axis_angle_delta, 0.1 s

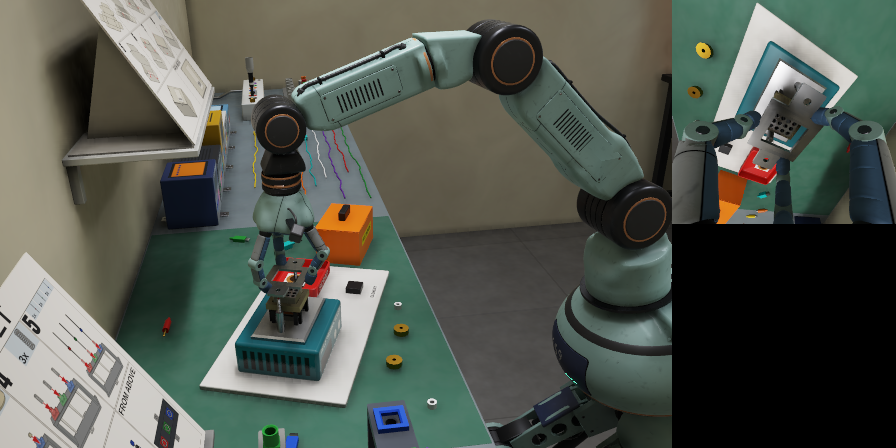R 557 61 956, 2 -1 -100, 94 -33 2, 65, tips 0 -37 146, 37 20 146, -37 20 146. Base. Camera 558 987 1469, -8 -90 -42, -99 11 -4

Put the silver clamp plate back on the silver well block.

position: 0.1 0.0 -0.7; gripper: 5.0; thumb: 0.0 1.7 -0.5; index: -2.9 -1.1 -1.0; middle: 2.9 -1.1 -0.9
base: 0.0 0.0 0.0
